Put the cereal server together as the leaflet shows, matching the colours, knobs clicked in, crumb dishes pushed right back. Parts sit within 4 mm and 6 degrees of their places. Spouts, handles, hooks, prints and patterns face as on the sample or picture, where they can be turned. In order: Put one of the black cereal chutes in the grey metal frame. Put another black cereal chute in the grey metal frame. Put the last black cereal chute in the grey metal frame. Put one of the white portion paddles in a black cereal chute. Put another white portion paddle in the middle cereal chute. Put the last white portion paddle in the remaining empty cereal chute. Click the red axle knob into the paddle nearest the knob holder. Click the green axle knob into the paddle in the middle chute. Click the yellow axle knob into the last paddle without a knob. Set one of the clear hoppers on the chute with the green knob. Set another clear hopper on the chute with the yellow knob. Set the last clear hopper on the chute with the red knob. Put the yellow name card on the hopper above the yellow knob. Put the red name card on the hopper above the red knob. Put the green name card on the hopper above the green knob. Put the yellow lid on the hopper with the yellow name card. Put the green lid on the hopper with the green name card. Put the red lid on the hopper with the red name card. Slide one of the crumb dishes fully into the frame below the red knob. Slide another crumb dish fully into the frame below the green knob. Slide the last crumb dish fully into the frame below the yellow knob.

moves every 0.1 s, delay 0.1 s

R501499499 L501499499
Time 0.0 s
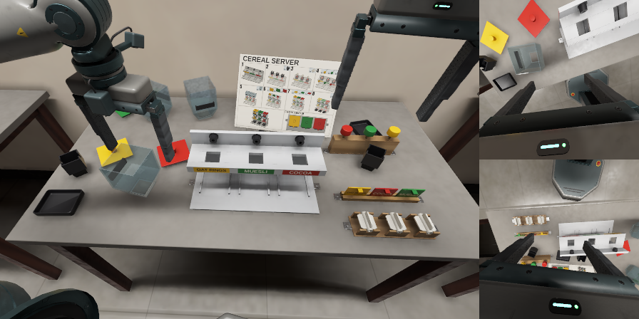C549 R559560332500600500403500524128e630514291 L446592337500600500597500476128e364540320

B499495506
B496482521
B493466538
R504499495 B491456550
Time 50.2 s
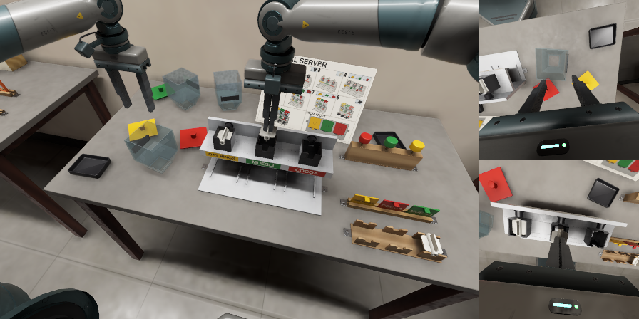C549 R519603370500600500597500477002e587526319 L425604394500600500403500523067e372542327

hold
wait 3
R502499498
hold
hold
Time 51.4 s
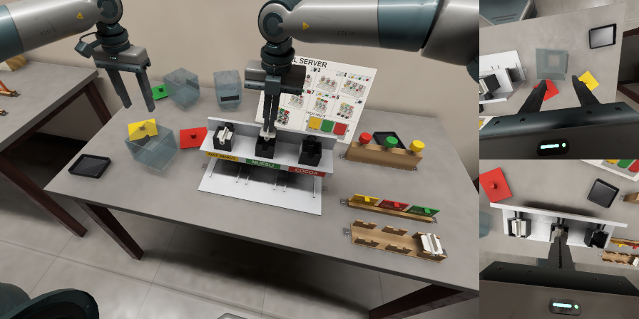C549 R519604370500600500597500476002e588527320 L425604394500600500403500523067e372542328

R500518500501500501500
R500518499
R501518498
R501518498
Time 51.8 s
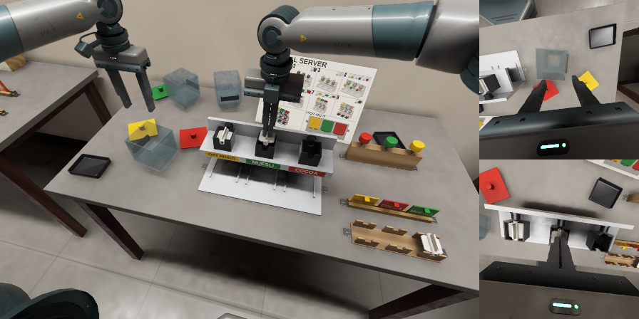C549 R519610370500600501597500476002e588530320 L425604394500600500403500523067e372542327

R501516498
R501511499
R500506499
hold
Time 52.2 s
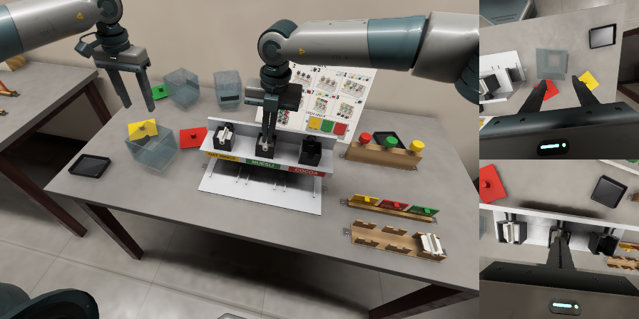C549 R519615370500600501597501476002e588533320 L425604394500600500403500523067e372542327

hold
hold
R501500499500500500515
hold
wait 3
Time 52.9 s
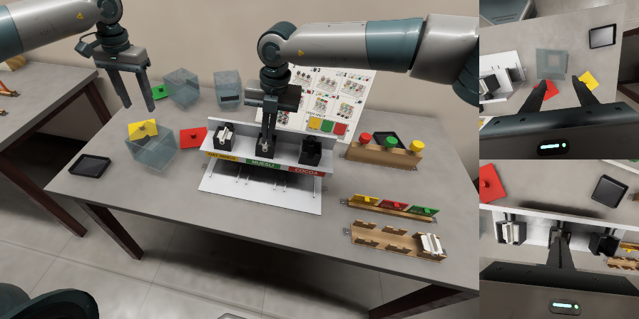C549 R519615370500600501597500476002e588533321 L425604394500600500403500523067e372542328

hold
hold
hold
R501492498
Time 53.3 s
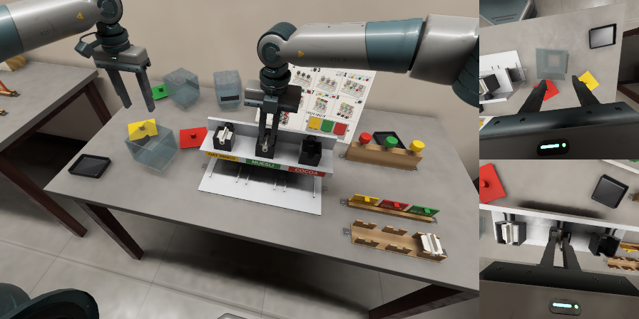C549 R519616370500600501597500476017e588533321 L425604394500600500403500523067e372542327

R501480498
R510471492
R527469481
R546473470
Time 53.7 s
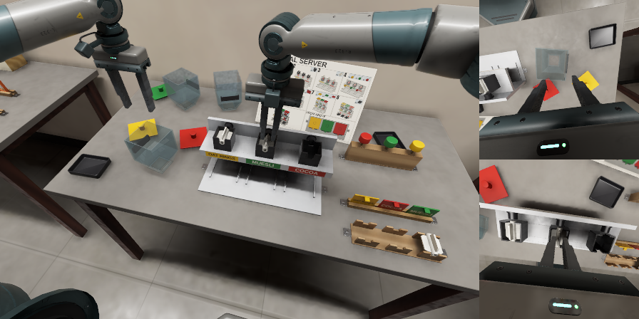C549 R522609368500600501597500476017e592529319 L425604394500600500403500523067e372542327

R560479461
R568486457500500500506e566487465
R571494455
R572503455
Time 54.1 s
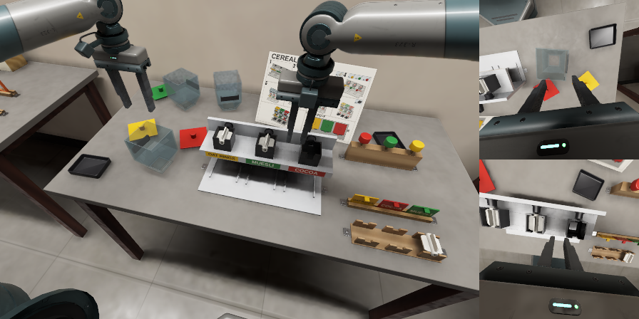C549 R542603356500600502597501476023e612524308 L425604394500600500403500523067e372542328

R572511456
R572518457
R572524459498500500500e556515452
R571527459e552518450
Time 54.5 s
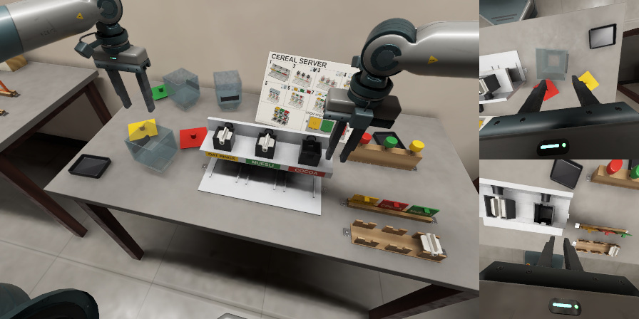C549 R562607345500600502597501476023e629526297 L425604394500600500403500523067e371542328

R570529460
R570529460499500499500
R570529460
R570529460
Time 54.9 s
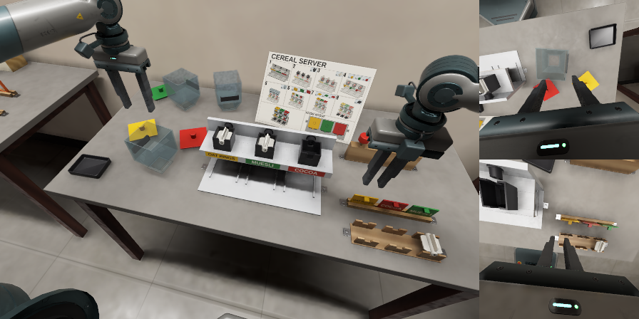C549 R584617333500600501597500476023e646532279 L425604394500600500403500523067e371542328

R569530460e535521436
R569529460e530520435
R569529461e526518434
R566528463
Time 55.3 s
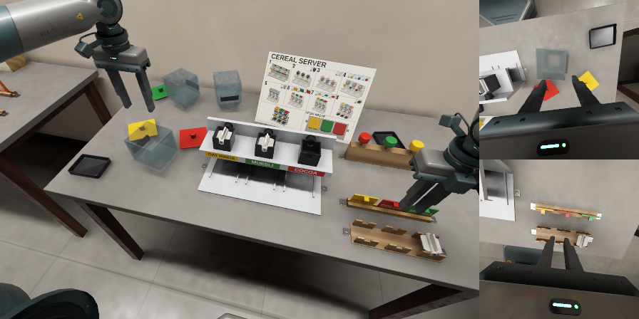C549 R609627319500600501597500476023e660541253 L425604394500600500403500523067e371542328

R559527466
R545527474
R527527484
R512528492
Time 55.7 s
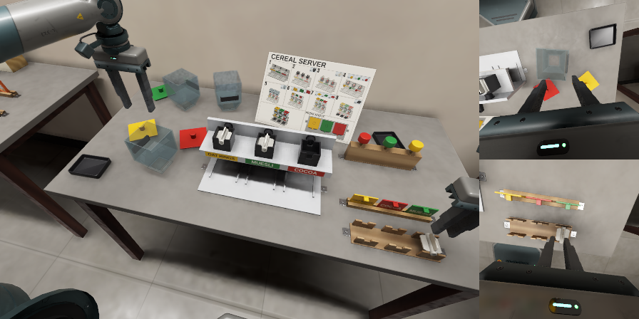C549 R625637310500600500597500476023e664546238 L425604394500600500403500523067e371542328

R503528497
R500527499
R500525499
R500520499
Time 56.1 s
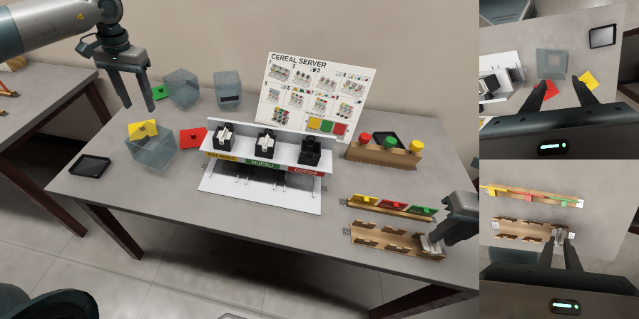C549 R626646309500600500597500476023e664550238 L425604394500600500403500523067e371542328

hold
hold
hold
hold
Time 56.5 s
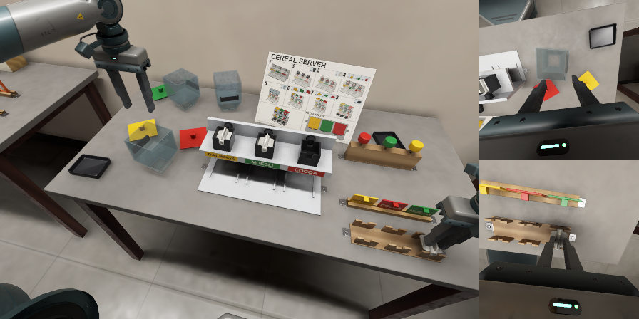C549 R626649309500600500597500476023e664551239 L425604394500600500403500523067e371542328

hold
hold
R499499500
hold
R498499500
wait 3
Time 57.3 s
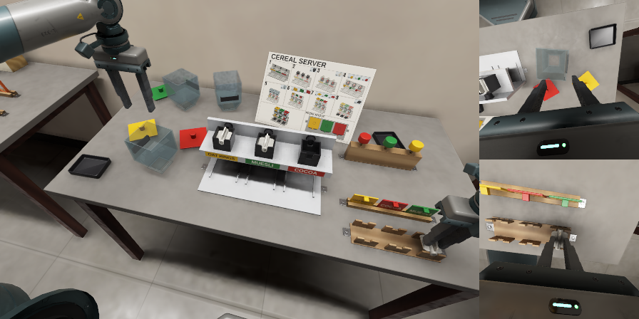C549 R626649310500600500597500476023e664551240 L425604394500600500403500523067e371542328

R500499499500500500477
hold
hold
hold
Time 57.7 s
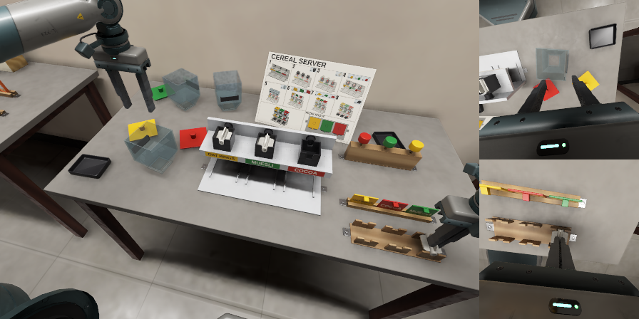C549 R626649310500600500597500476002e664551240 L425604394500600500403500523067e371542328

R500498499
R500489499e499494501
R498478501e499490502
R487468508
R475463516
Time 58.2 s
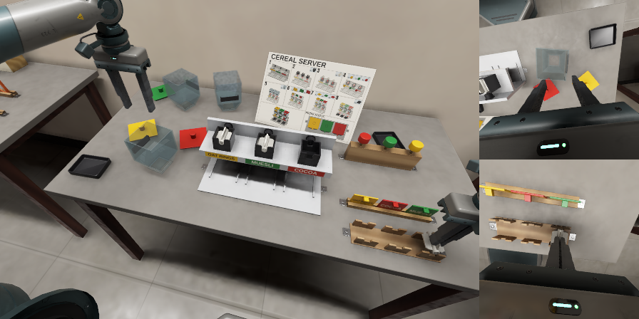C549 R625644310500600501597500476002e664548240 L425604394500600500403500523067e371542328

R461459526
R452456533
R446454537e479475559
R443453538e476472559
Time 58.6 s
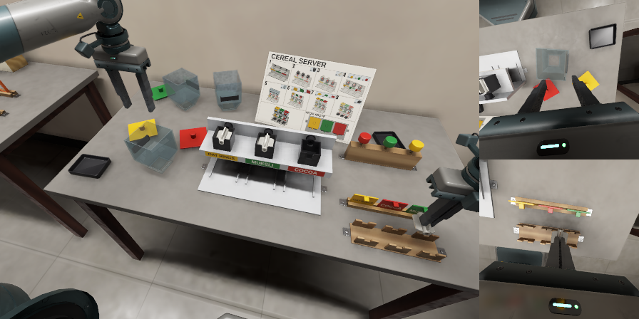C549 R614632318501600500597499476002e662544248 L425604394500600500403500523067e371542328

R442453538e472471559
R442454538e468471558
R441456539
R440460540
